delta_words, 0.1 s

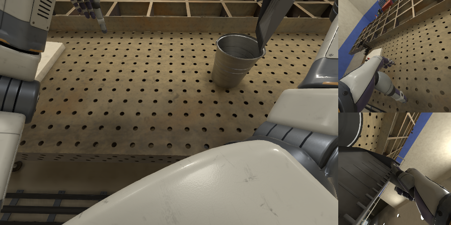R 511 148 752, 96 25 11, -16 17 97, 0, tips 65 96 78, 20 29 72, 5 30 69, -9 28 64, -21 30 61. L -217 184 463, 0 100 0, 47 0 -89, 96, tips 15 12 123, 21 -106 124, 4 -106 125, -13 -107 122, -28 -104 102. Base. Camera 687, 0 84 55, 100 0 0

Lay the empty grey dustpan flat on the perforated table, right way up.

R left 9 up 1 away 2 tipnear 1 tipright 2t500499501i500500494m500502494r500502493l500501495 L right 1 up 1 near 1 tipaway 0 B500500500
